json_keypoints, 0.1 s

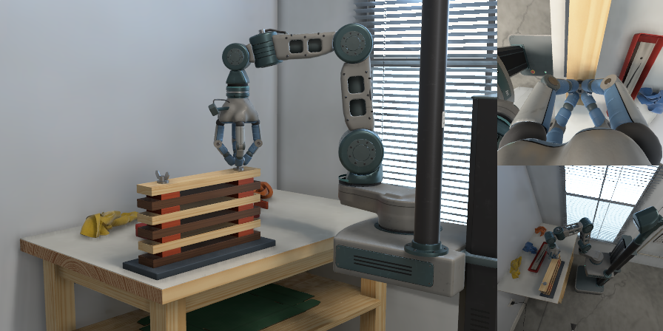R 486 110 1074, 0 0 -100, 72 -70 0, 13, tips 0 -17 157, 17 0 157, 0 16 157, -15 0 157. Base. Camera -646 1482 1337, 62 -77 -16, -78 -62 0
{"arm": {"points": [486.2, 110.9, 1194.3, 474.3, 121.8, 1074.3, 498.2, 98.8, 1074.4], "thumb": [0.0, -16.5, 157.2], "index": [16.9, 0.0, 157.2], "middle": [0.0, 15.6, 156.8], "ring": [-15.3, 0.0, 156.9]}, "base": [0.0, 0.0, 0.000]}

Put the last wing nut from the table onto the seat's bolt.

{"arm": {"points": [487.2, 110.1, 1194.1, 473.5, 123.1, 1074.0, 501.5, 96.0, 1074.2], "thumb": [0.0, -20.6, 157.2], "index": [21.0, 0.0, 157.2], "middle": [0.0, 19.6, 156.8], "ring": [-19.3, 0.0, 156.9]}}
